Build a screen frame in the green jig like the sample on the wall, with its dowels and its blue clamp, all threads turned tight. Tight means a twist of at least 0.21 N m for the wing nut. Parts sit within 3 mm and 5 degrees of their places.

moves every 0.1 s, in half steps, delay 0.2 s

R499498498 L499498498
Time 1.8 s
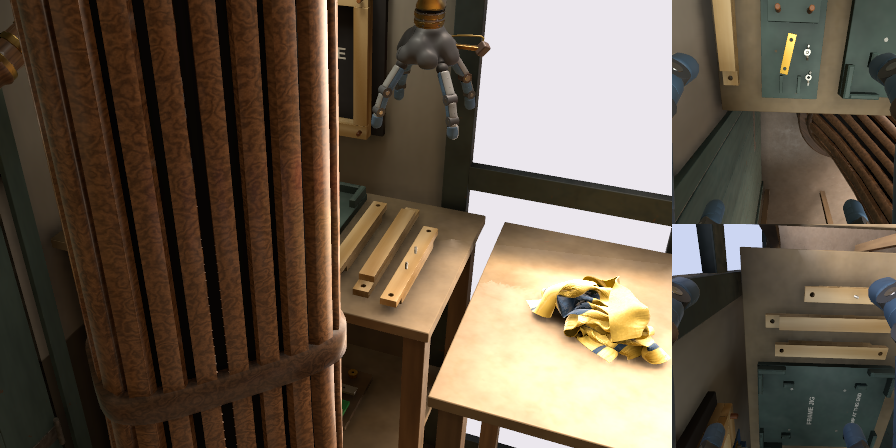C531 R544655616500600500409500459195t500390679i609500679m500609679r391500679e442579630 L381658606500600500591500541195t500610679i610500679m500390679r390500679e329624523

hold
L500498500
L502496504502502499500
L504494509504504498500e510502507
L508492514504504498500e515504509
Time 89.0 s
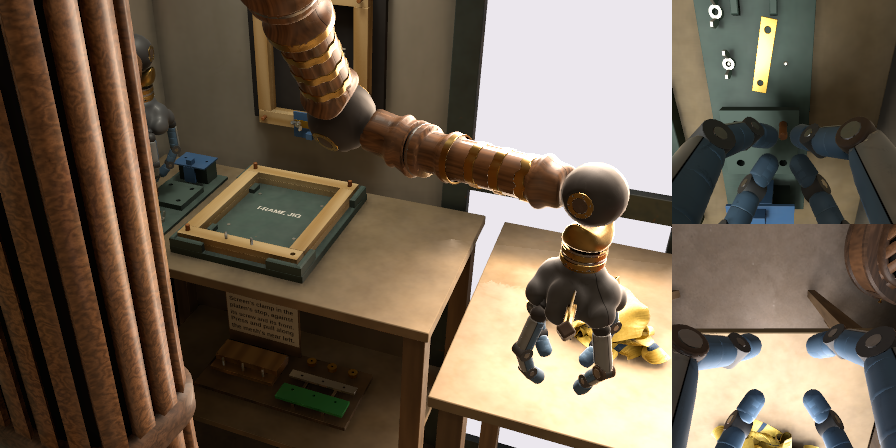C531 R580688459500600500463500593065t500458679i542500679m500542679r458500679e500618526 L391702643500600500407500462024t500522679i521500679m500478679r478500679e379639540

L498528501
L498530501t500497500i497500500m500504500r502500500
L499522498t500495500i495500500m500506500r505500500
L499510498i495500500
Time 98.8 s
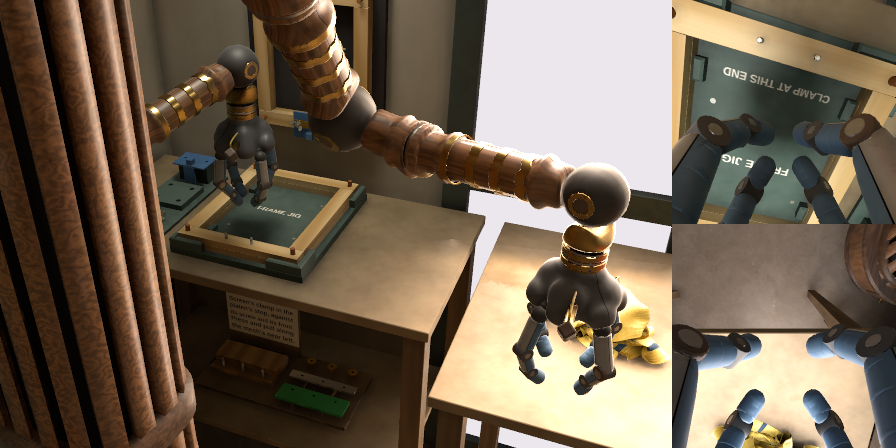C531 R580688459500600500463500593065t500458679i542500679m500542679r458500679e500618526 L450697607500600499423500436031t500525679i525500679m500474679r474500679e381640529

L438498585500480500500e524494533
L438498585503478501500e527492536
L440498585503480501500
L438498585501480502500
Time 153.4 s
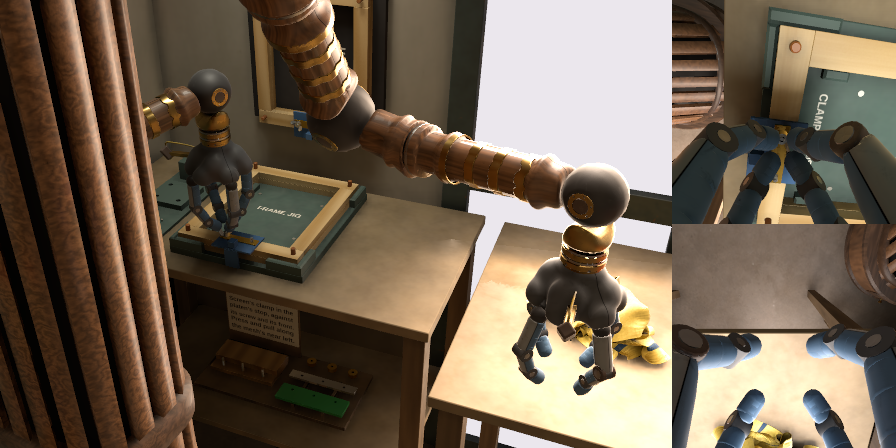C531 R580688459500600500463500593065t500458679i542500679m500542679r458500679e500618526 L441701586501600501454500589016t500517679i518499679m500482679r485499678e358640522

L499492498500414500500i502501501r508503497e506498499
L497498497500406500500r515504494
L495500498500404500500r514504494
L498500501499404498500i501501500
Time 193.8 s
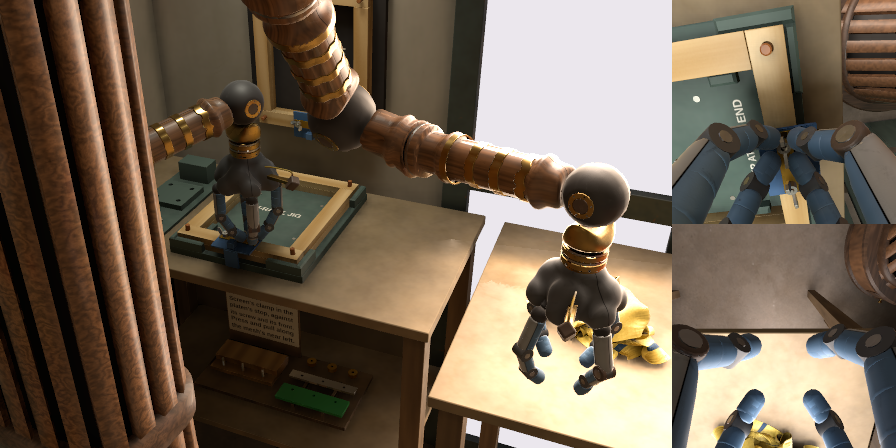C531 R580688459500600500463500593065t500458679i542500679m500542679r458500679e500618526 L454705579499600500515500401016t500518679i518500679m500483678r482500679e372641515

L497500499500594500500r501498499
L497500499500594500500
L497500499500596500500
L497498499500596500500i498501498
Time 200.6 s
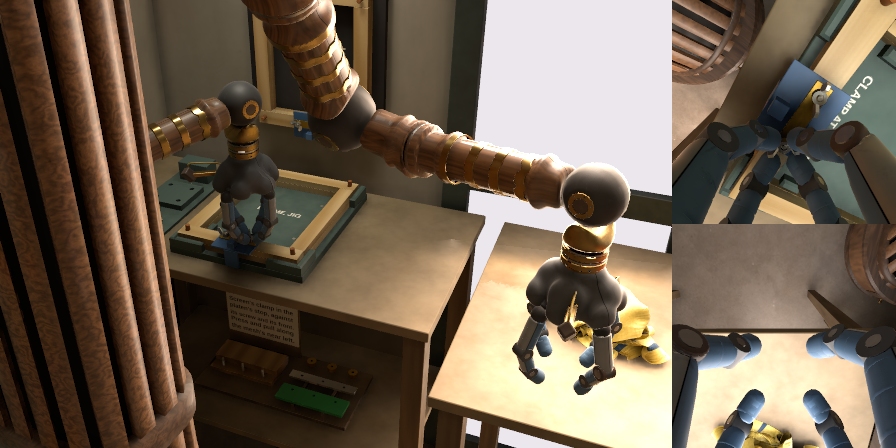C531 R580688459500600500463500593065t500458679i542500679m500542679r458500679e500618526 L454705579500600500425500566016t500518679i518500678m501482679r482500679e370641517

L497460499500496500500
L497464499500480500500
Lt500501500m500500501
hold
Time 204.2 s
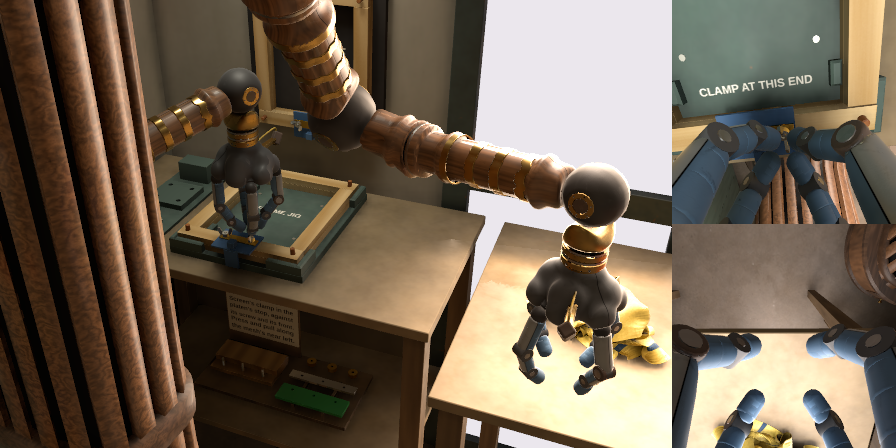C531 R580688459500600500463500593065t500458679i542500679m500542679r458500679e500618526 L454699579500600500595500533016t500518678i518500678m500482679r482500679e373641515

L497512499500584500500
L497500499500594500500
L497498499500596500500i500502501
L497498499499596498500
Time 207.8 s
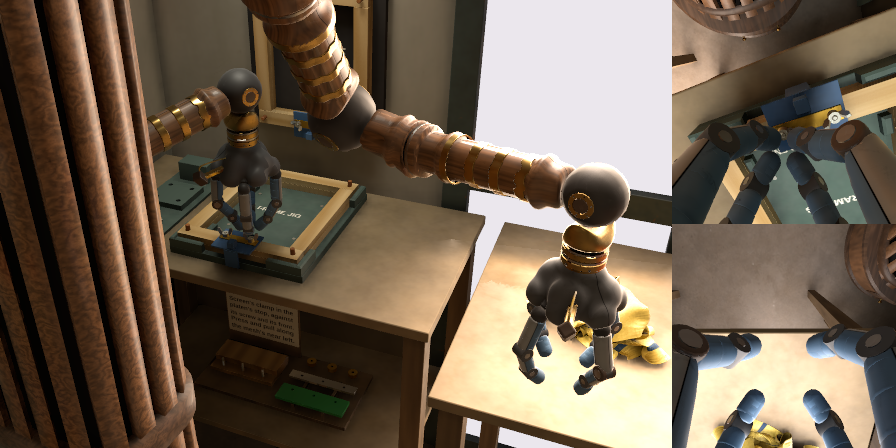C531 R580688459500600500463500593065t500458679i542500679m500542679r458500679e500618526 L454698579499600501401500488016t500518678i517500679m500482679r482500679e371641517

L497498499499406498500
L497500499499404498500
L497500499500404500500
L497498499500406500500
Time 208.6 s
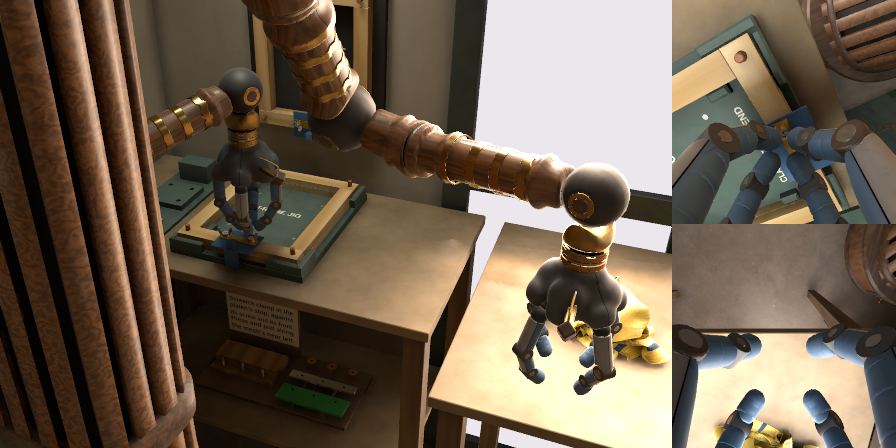C531 R580688459500600500463500593065t500458679i542500679m500542679r458500679e500618526 L454699579499600500510500400016t500518678i517500679m500482679r482500679e372641516

L497498499500406500500
L497498499502404499500
L497500499502404499500
L497500499500406500500
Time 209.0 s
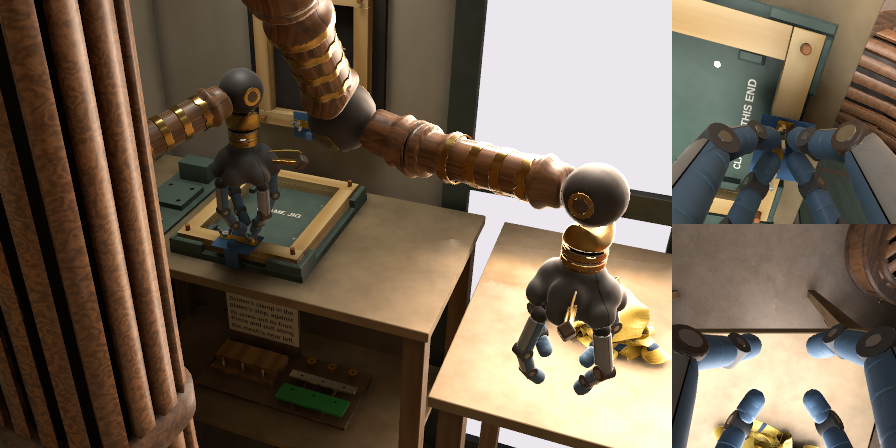C531 R580688459500600500463500593065t500458679i542500679m500542679r458500679e500618526 L454699579499600499567500425016t500518678i517500679m500482679r482500679e373641516

L496498500499406498500
L497498499502406499500
L497500499500406500500
L497510499500432500500
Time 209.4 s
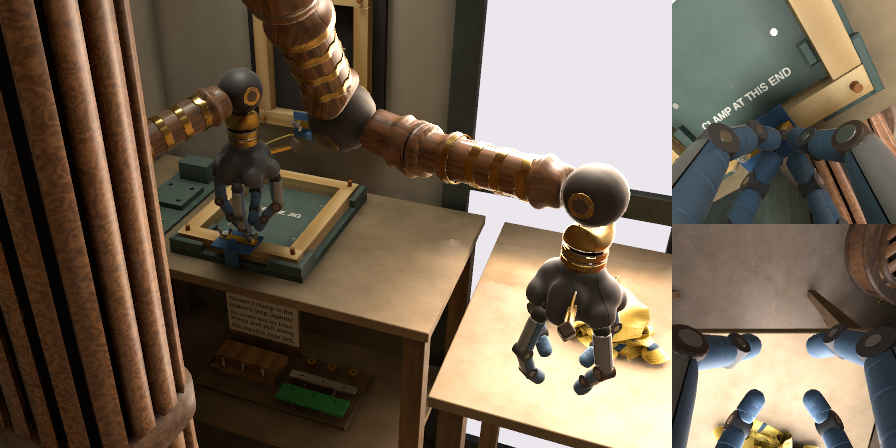C531 R580688459500600500463500593065t500458679i542500679m500542679r458500679e500618526 L454699579500600499599500489016t500518678i517500679m500482679r482500679e373641515

L497532499500484500500
L497538499500516500500
L497520499502514499500
Lt500500501
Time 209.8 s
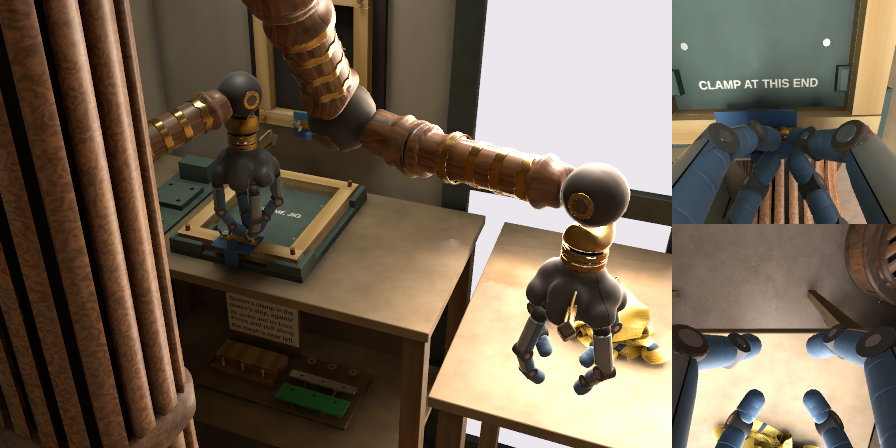C531 R580688459500600500463500593065t500458679i542500679m500542679r458500679e500618526 L454702579500600499594501533016t500518678i517500679m500482679r482500679e373641515

L497500499500502500500
L497500499m501501499
Lt500499500
L497500499499518498500
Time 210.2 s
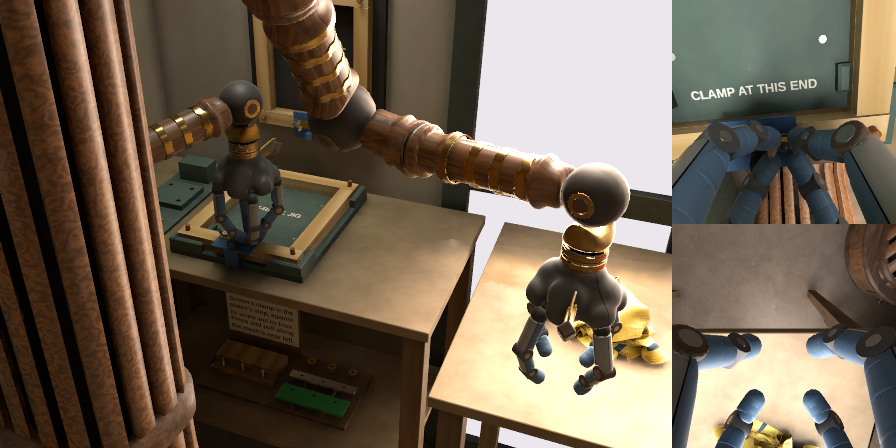C531 R580688459500600500463500593065t500458679i542500679m500542679r458500679e500618526 L454705579500600500596501527017t500518679i517500679m500482679r482500679e373641514

L497498499499556498500
L497498499500584500500
L497500499500594500500t500499499m501502500
L497500499500596500500
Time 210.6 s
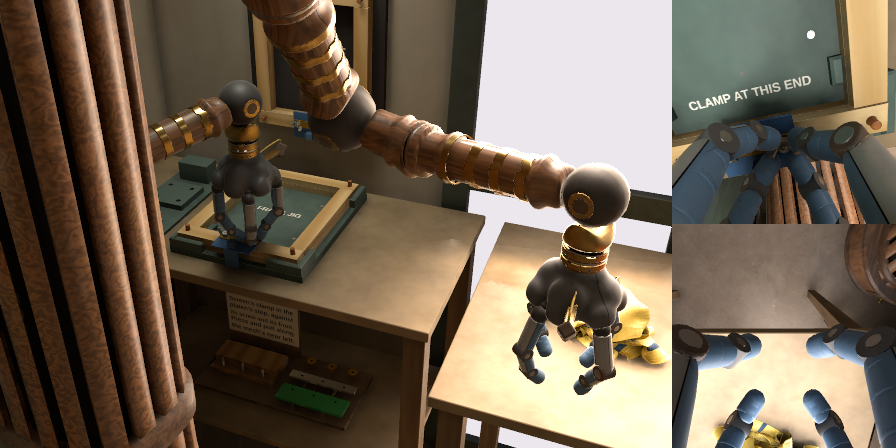C531 R580688459500600500463500593065t500458679i542500679m500542679r458500679e500618526 L454705579500600499600500508017t500518679i517500679m500482679r482500679e373641514

L497498499500596500500
L497498499500596500500
L498500501500594500500
L497500499500594500500t500498499
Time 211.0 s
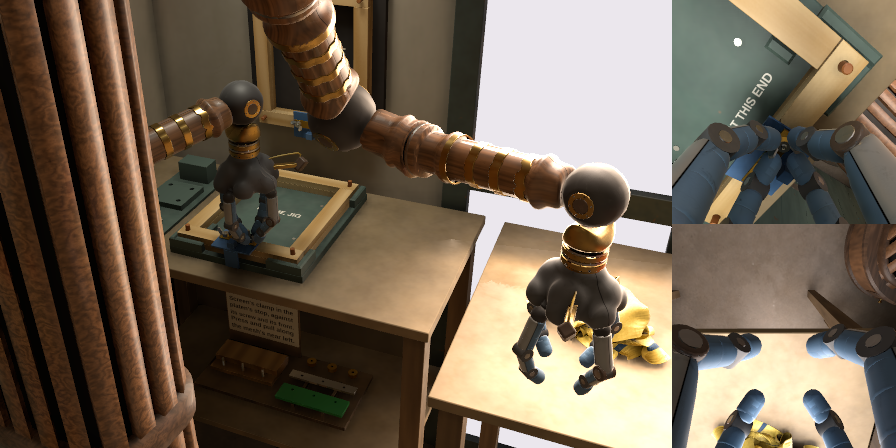C531 R580688459500600500463500593065t500458679i542500679m500542679r458500679e500618526 L454705579499600500580500440016t500518679i517500679m500482679r482500679e372641515

L497498499500594500500m502501499
L497498499500594500500
L497498499498596501500
L497498499498596501500
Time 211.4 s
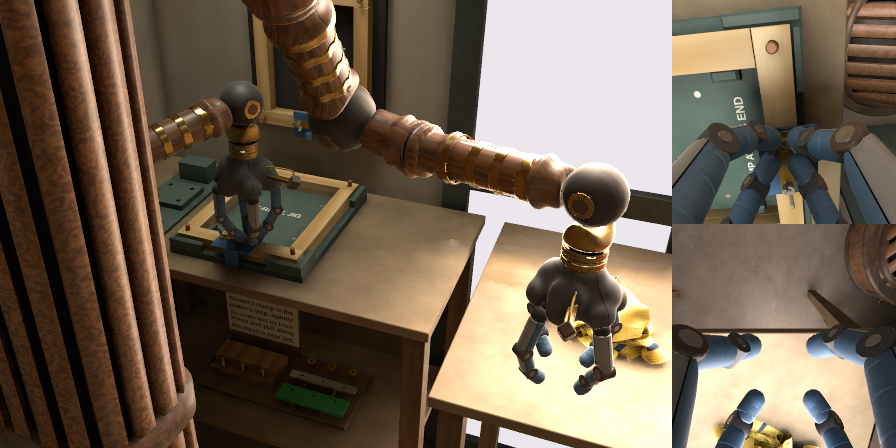C531 R580688459500600500463500593065t500458679i542500679m500542679r458500679e500618526 L454705579499600500520500402016t500518679i517500679m500482679r482500679e372641515

L498500501500594500500
L498500501500594500500
L497498499500596500500
L497498499500596500500
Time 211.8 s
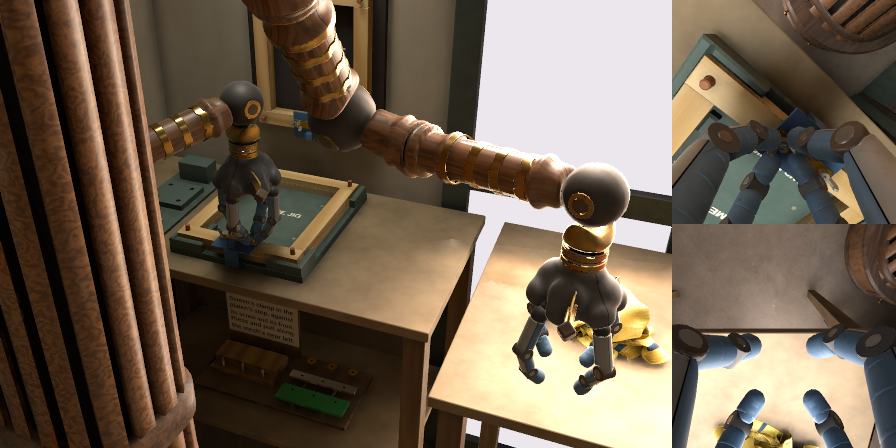C531 R580688459500600500463500593065t500458679i542500679m500542679r458500679e500618526 L454705579499600500450500413016t500518679i517500679m500482679r482500679e371641516

L497498499500594500500
L499498498500594500500
L497498499500594500500m500501500
L497498499500594500500
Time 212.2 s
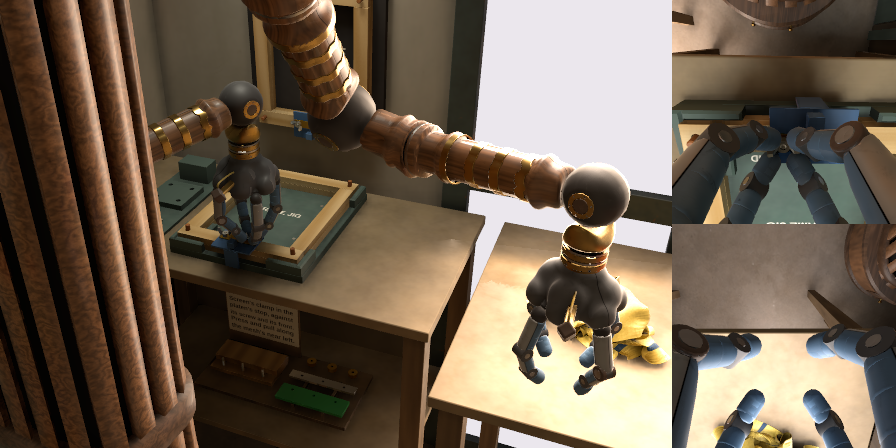C531 R580688459500600500463500593065t500458679i542500679m500542679r458500679e500618526 L454705579499600501405500469016t500518679i517500679m500482679r482500679e371641516

L499500498500596500500
L498500501500596500500
L497498499500594500500
L497498499500594500500m501502499
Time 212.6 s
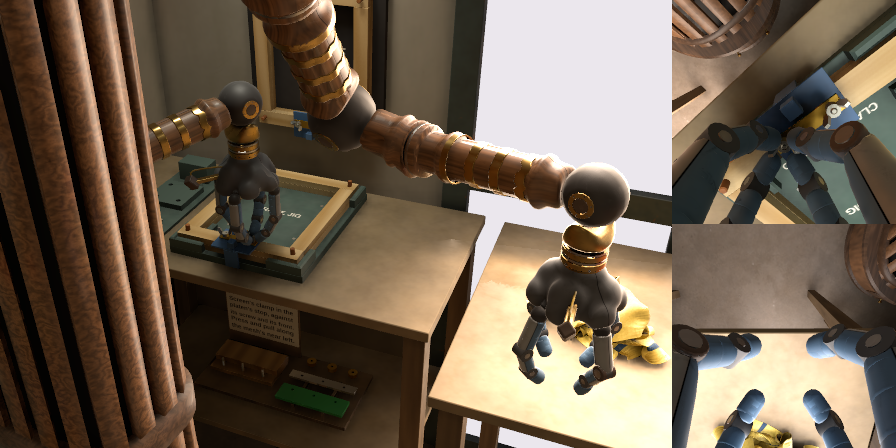C531 R580688459500600500463500593065t500458679i542500679m500542679r458500679e500618526 L454705579500600501408500540016t500518679i517500679m500482679r482500679e370641517

L497494499500582500500
L497474499500534500500
L497458499500480500500
L497470499500438500500m501501499
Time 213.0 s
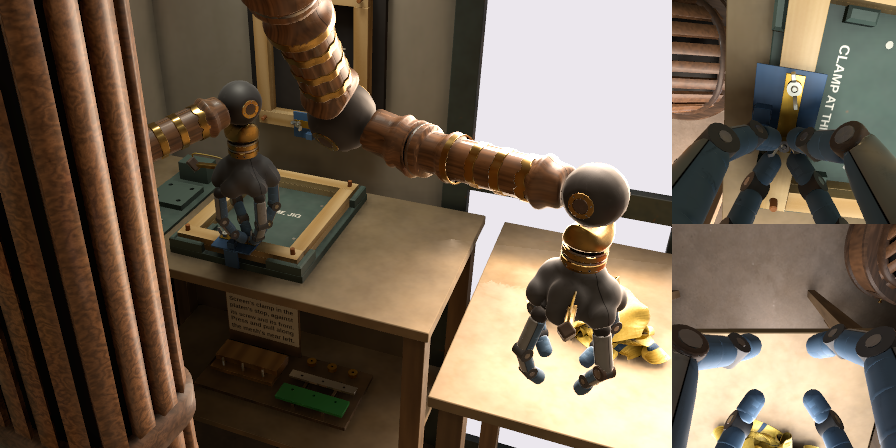C531 R580688459500600500463500593065t500458679i542500679m500542679r458500679e500618526 L454704579500600500454500589016t500518679i517500679m500482679r482500679e370641517

L497490499500414500500t500501500m500499500
L498500501500406500500
L498500501500404500500m499499501
L497500499500404500500
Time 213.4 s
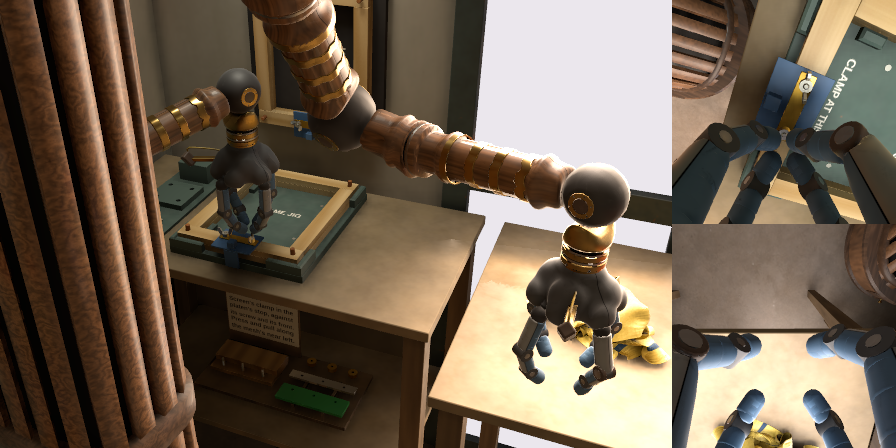C531 R580688459500600500463500593065t500458679i542500679m500542679r458500679e500618526 L454698579500600501425500566013t500517678i517500679m501484678r482500679e370641517

L497500499500406500500
L497498499500406500500
L499498498499406498500
L497500499499404498500
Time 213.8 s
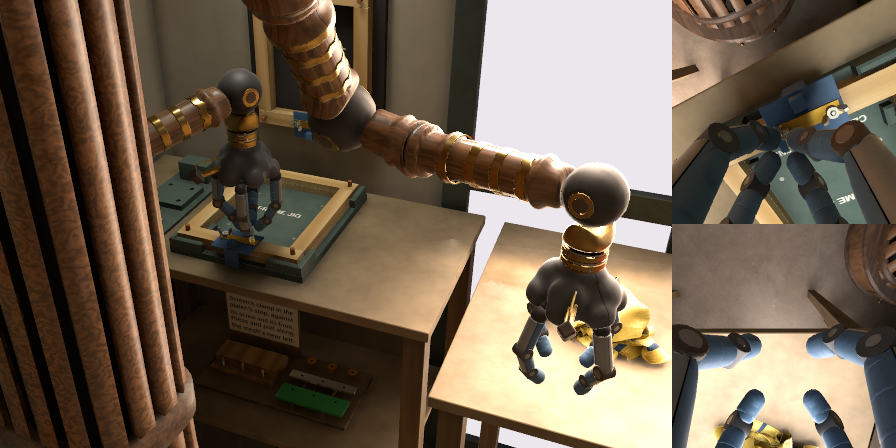C531 R580688459500600500463500593065t500458679i542500679m500542679r458500679e500618526 L454699579499600501400499499016t500518678i517500679m500482679r482500679e371641517

L497500499500404500500
L497498499500406500500
L498498501500406500500
L497500499500406500500
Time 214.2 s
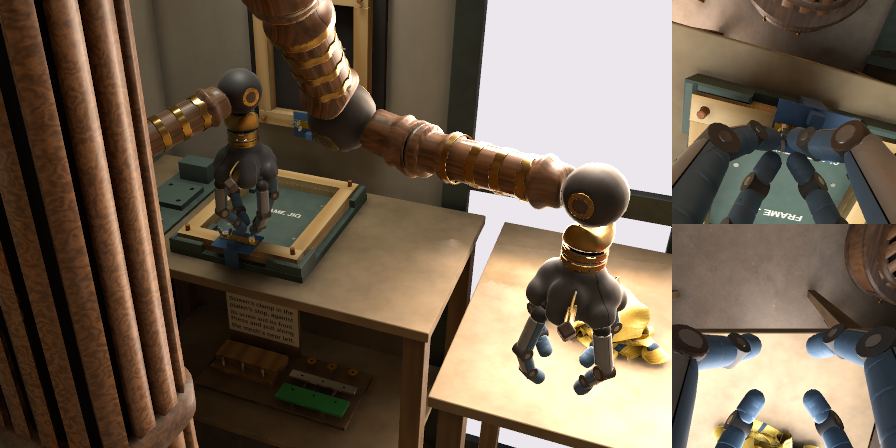C531 R580688459500600500463500593065t500458679i542500679m500542679r458500679e500618526 L454699579499600500426499432016t500518678i517500679m500482679r482500679e372641517

L497500499502406499500
L497498499502406499500
L497498499500406500500
L497498499500404500500
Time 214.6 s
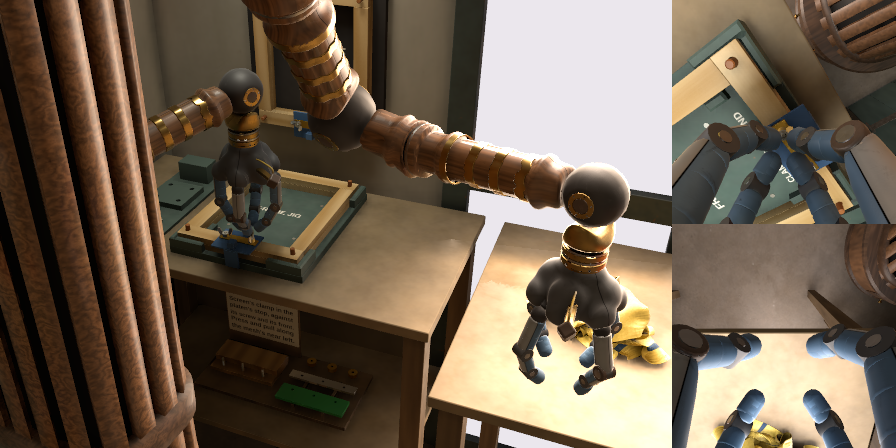C531 R580688459500600500463500593065t500458679i542500679m500542679r458500679e500618526 L454699579499600500499500400016t500518678i517500679m500482679r482500679e372641516

L498498501500404500500
L497500499502406499500
L496500500502406499500
L497498499499406498500
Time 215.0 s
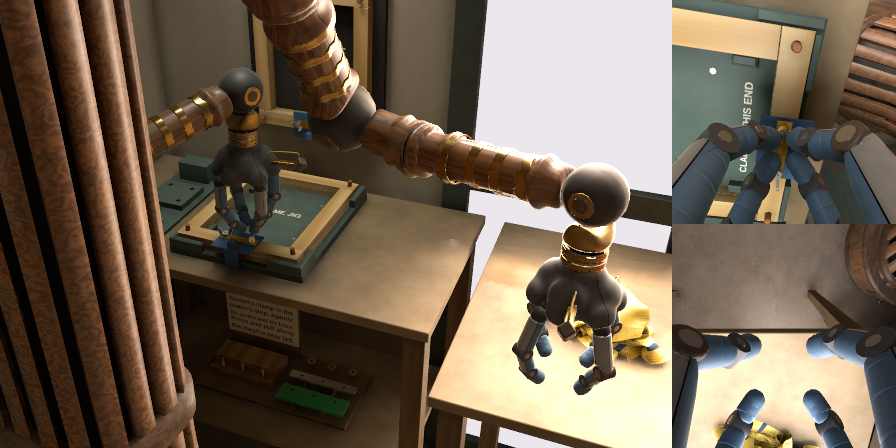C531 R580688459500600500463500593065t500458679i542500679m500542679r458500679e500618526 L454699579499600499559500419016t500518678i517500679m500482679r482500679e373641516

L497498499499406498500
L497500499502406499500
L497500499500406500500
L497500499500408500500
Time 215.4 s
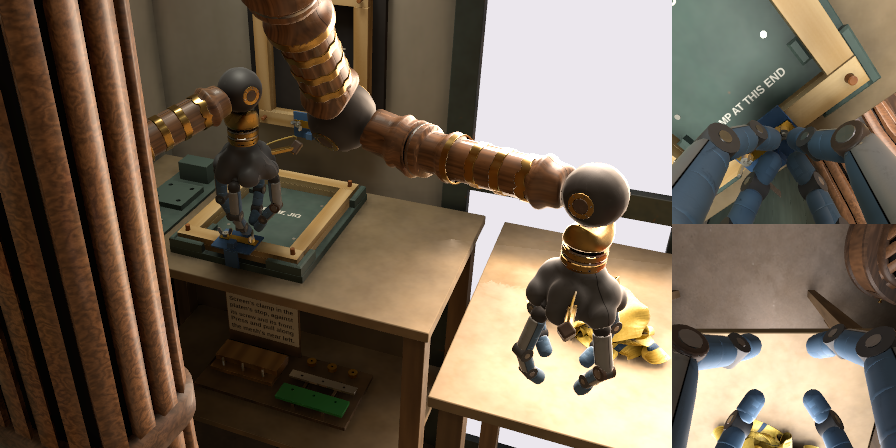C531 R580688459500600500463500593065t500458679i542500679m500542679r458500679e500618526 L454699579500600499598500478016t500518678i517500679m500482679r482500679e373641515

L497518499
L497538499500506500500
L497532499500554500500
L497512499500582500500
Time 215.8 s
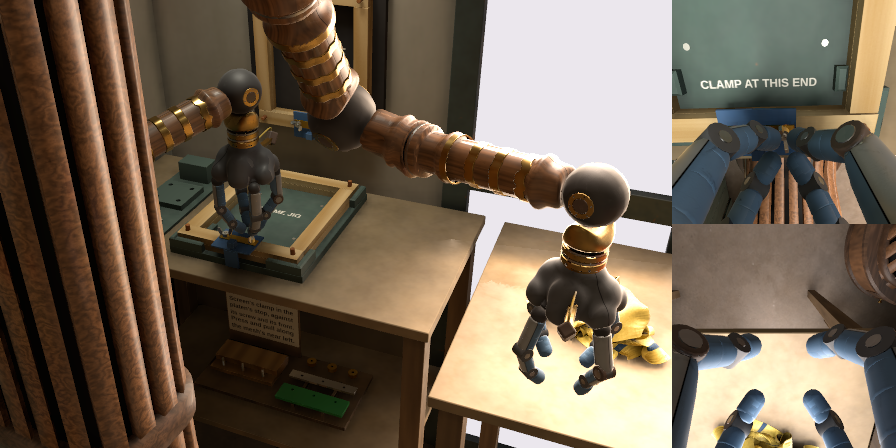C531 R580688459500600500463500593065t500458679i542500679m500542679r458500679e500618526 L454700579500600499593500536016t500518678i517500679m500482679r482500679e373641515

L497502499500594500500
L497500499499598498500
L497500499499598498500i500502500
L497500499500596500500r501498500
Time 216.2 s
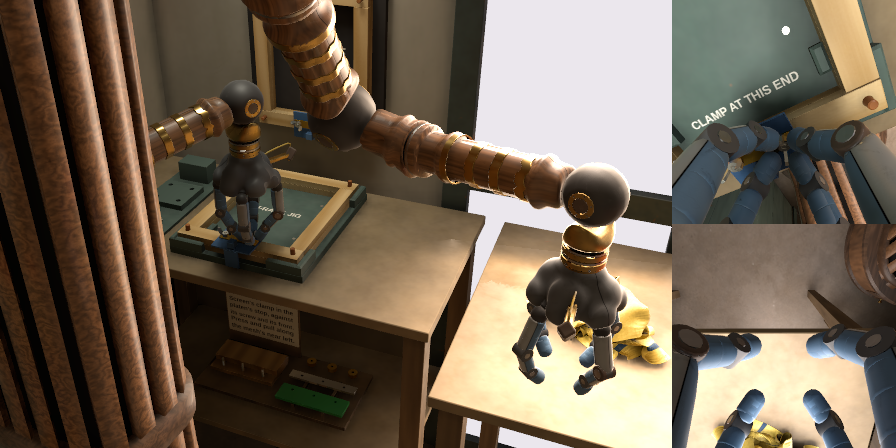C531 R580688459500600500463500593065t500458679i542500679m500542679r458500679e500618526 L454705579499600499598501483016t500518678i518499679m500482679r482501679e373641515

L497500499500596500500
L497498499500596500500i500502500
L497498499500598500500i500502500
L497500499500598500500
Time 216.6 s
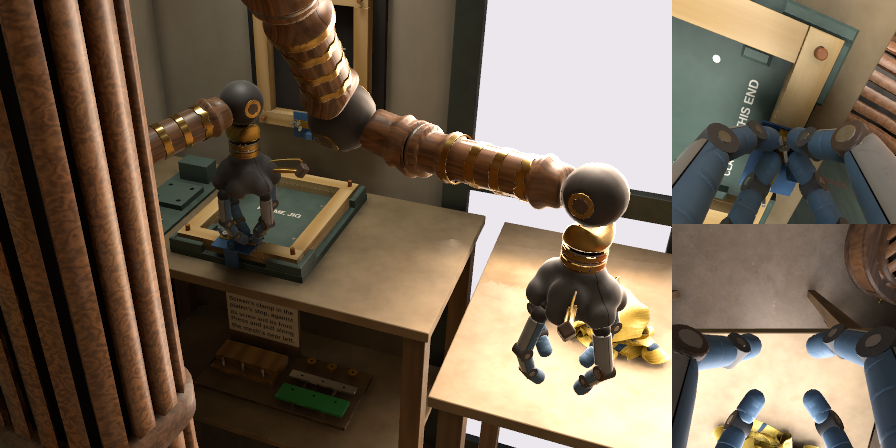C531 R580688459500600500463500593065t500458679i542500679m500542679r458500679e500618526 L454705579499600500561500421016t500518678i518499679m500482679r482501679e372641515

L497500499500596500500r500498499
L497498499500594500500i499503500
L497498499500594500500
L498500501498592501500r501497500
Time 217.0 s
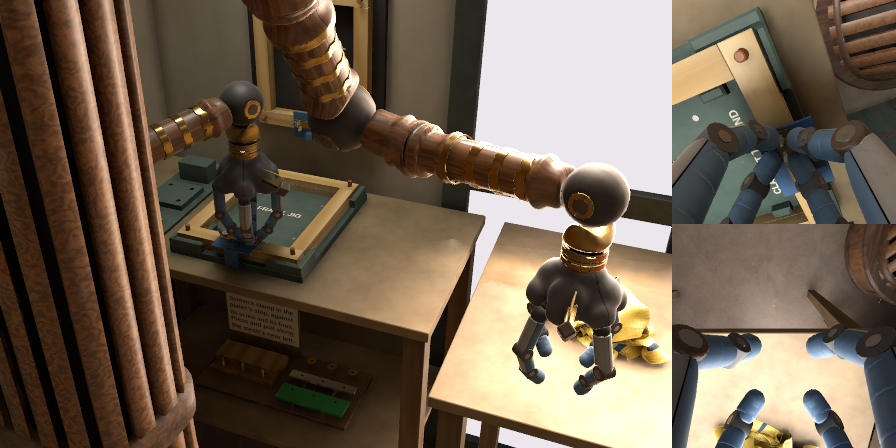C531 R580688459500600500463500593065t500458679i542500679m500542679r458500679e500618526 L454705579499600500491500400016t500518678i518500679m500482679r482501679e372641516

L498500501498592501500
L499498498500582500500i499502499
L497498499500546500500
hold
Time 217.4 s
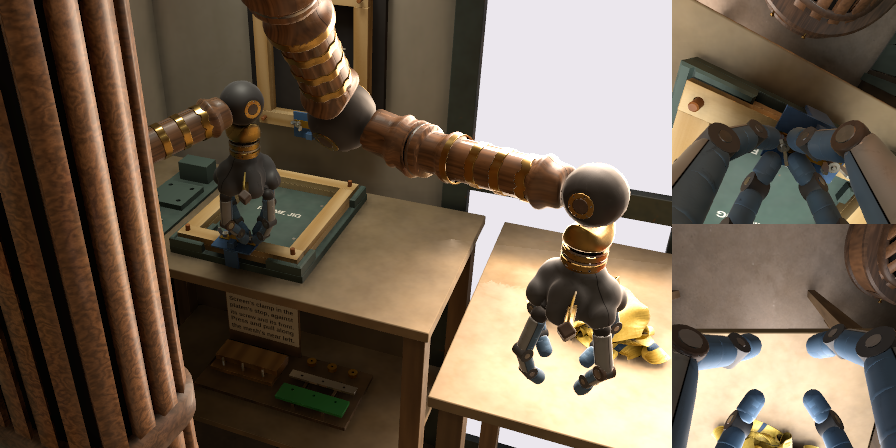C531 R580688459500600500463500593065t500458679i542500679m500542679r458500679e500618526 L454705579499600500428499430016t500518678i518500679m500482679r482500679e372641516

Li498503499
hold
L499500498499506498500i497503498
L498500496499520498500r501497499
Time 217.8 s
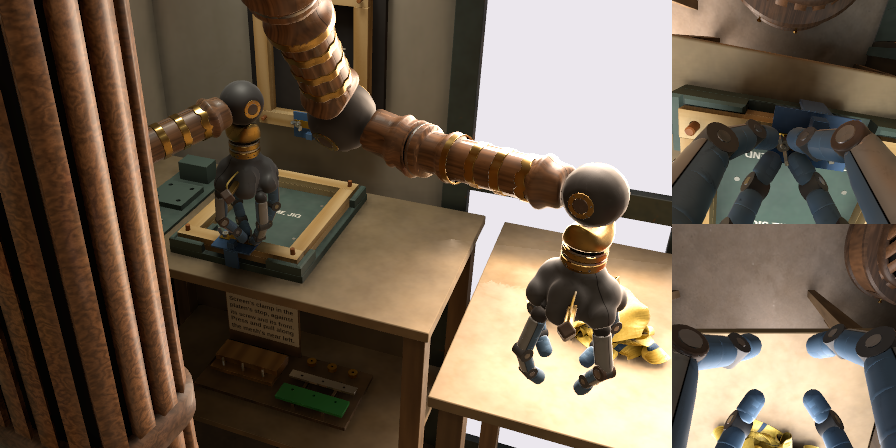C531 R580688459500600500463500593065t500458679i542500679m500542679r458500679e500618526 L454705579499600500416499446016t500518678i519499679m500482679r482500679e371641516

L498498496500532500500
L499498498500538500500
L499500498500542500500i497504499
L497500499500542500500r503496499
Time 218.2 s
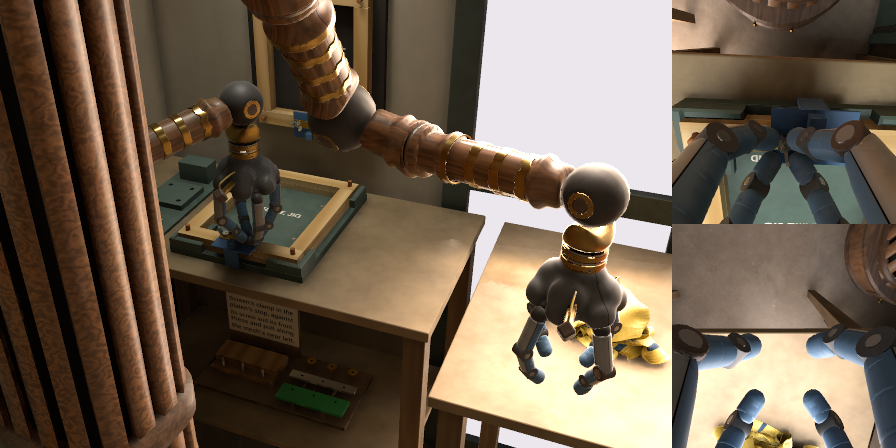C531 R580688459500600500463500593065t500458679i542500679m500542679r458500679e500618526 L454705579499600500408499462016t500518678i518499679m500482679r481501679e371641516

L497498499500540500500
L497500499500540500500r504495499
L497500499500542500500r505494498
L497500499500542500500i496506499
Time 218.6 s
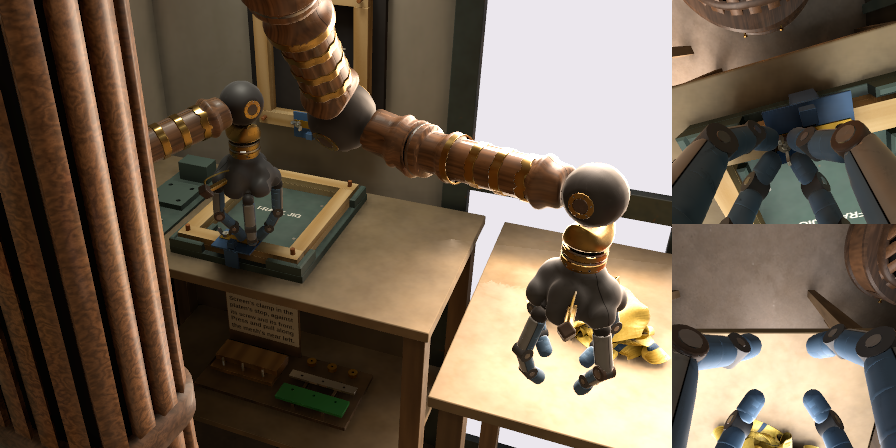C531 R580688459500600500463500593065t500458679i542500679m500542679r458500679e500618526 L454704579499600501400499492016t500518678i519498679m500482679r480502680e371641516

L499500498499540498500i496507498
L499500498499540498500r506492497
L497500499500542500500i495508498r506490497
L497500499500542500500i495509498r507489497
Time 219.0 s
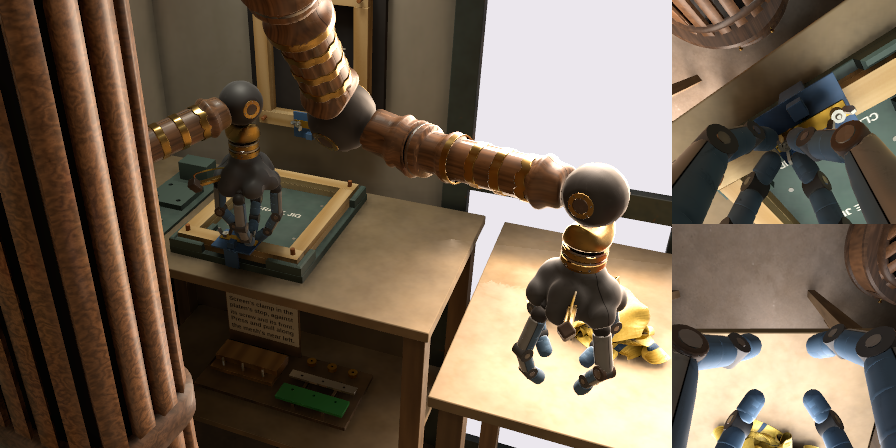C531 R580688459500600500463500593065t500458679i542500679m500542679r458500679e500618526 L455704579500600500404500526016t500518678i519497680m500482679r480504680e371641517

L497500499500542500500i494509497
L497500499500542500500i494510496r507488496
L497500499500536500500i494511496r508487496
L499500498500520500500i493512496
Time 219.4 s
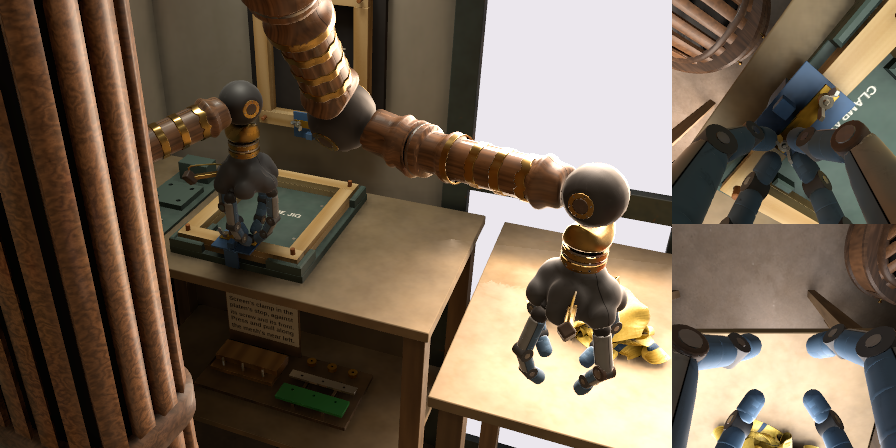C531 R580688459500600500463500593065t500458679i542500679m500542679r458500679e500618526 L454704579500600500414500552016t500518678i520496680m500482679r480504680e370641517

Li492513496r509485496
Li492514496r509485495
Lr509484495
L497500497500496500500i491515495r510483494
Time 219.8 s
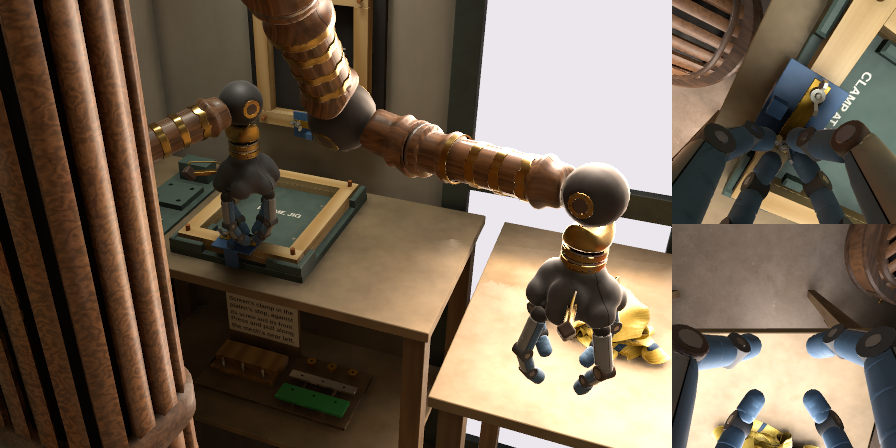C531 R580688459500600500463500593065t500458679i542500679m500542679r458500679e500618526 L454704579500600500421500561016t500518678i520496680m500482679r480505680e370641517

L497500497500476500500
L497500499500454500500i490516495r510482494
L497500499500440500500r510482494
L499500498500442500500t500503500i493514494m500497499r507484494
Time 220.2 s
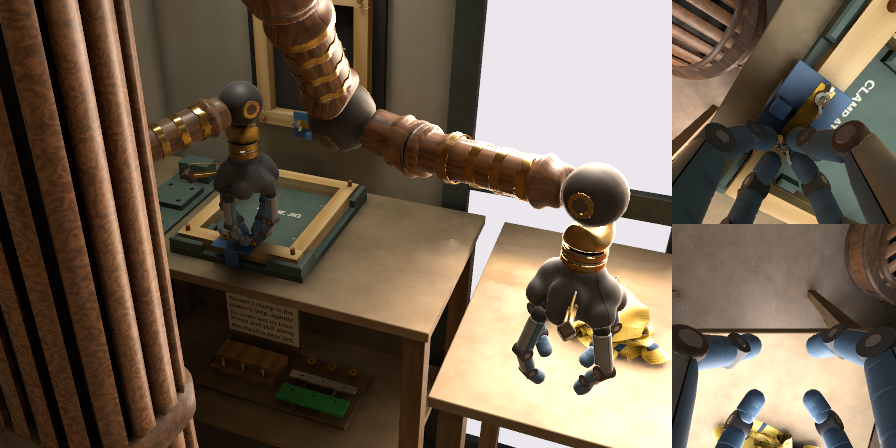C531 R580688459500600500463500593065t500458679i542500679m500542679r458500679e500618526 L454705579500600501411499545016t500518678i519499679m500482679r481501679e370641517

L499498498500466500500m500497500
L499492498i495511495
L497478499i496509497r505488496
L500464500499502498500t500497500i499501499m500504500r501497499
